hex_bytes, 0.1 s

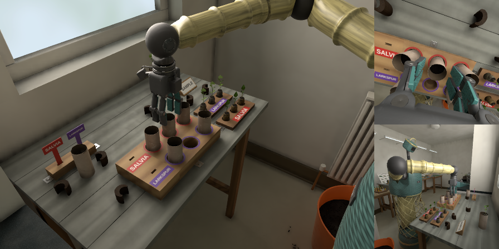R -65 479 656, 0 100 0, 58 0 81, 60. Camera 1451, 0 62 78, 100 0 0

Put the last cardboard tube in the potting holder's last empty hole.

865722796800800800777
